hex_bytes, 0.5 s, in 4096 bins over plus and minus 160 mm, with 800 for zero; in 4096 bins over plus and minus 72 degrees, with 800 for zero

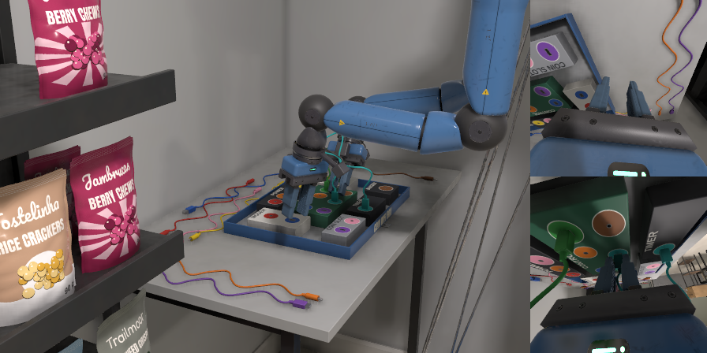R 179 599 1635, -28 81 -52, 88 0 -47, 16. L 61 546 1365, -19 98 7, -78 -11 -61, 33. Base. Camera 1468, 0 33 95, 100 1 0

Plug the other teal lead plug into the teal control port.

83980883F7FC80B7FFFFF800800800800800800A68800800800
